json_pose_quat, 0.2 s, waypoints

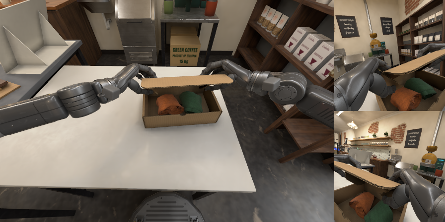R 519 -141 132, 21 71 -67, 79 28 54, 33, tips 15 21 124, 21 70 126, 4 69 126, -13 68 122, -27 64 109. L 501 54 132, 32 -66 -68, -83 14 -53, 34, tips 13 -20 125, 22 -70 125, 4 -70 126, -13 -68 122, -28 -64 109. Base. Head 0 43. Camera 146 0 424, 62 0 -78, 0 -100 0
{"right": {"position": [0.519, -0.141, 0.132], "rotation": [0.092, -0.454, -0.794, -0.394], "gripper": 0.033, "thumb": [0.015, 0.021, 0.124], "index": [0.021, 0.070, 0.126], "middle": [0.004, 0.069, 0.126], "ring": [-0.013, 0.068, 0.122], "little": [-0.027, 0.064, 0.109]}, "left": {"position": [0.501, 0.054, 0.132], "rotation": [0.060, 0.522, -0.754, 0.395], "gripper": 0.034, "thumb": [0.013, -0.020, 0.125], "index": [0.022, -0.070, 0.125], "middle": [0.004, -0.070, 0.126], "ring": [-0.013, -0.068, 0.122], "little": [-0.028, -0.064, 0.109]}, "base": [0.000, 0.000, 0.000], "head": [0.001, 0.752]}

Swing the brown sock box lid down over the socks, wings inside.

{"right": {"position": [0.514, -0.159, 0.125], "rotation": [0.092, -0.463, -0.795, -0.381], "gripper": 0.032, "index": [0.021, 0.071, 0.125], "ring": [-0.013, 0.069, 0.122], "little": [-0.027, 0.066, 0.109]}, "left": {"position": [0.494, 0.066, 0.123], "rotation": [0.058, 0.533, -0.752, 0.384], "gripper": 0.033, "thumb": [0.013, -0.020, 0.124], "index": [0.022, -0.071, 0.126], "middle": [0.004, -0.070, 0.125], "ring": [-0.013, -0.068, 0.121], "little": [-0.028, -0.066, 0.109]}}
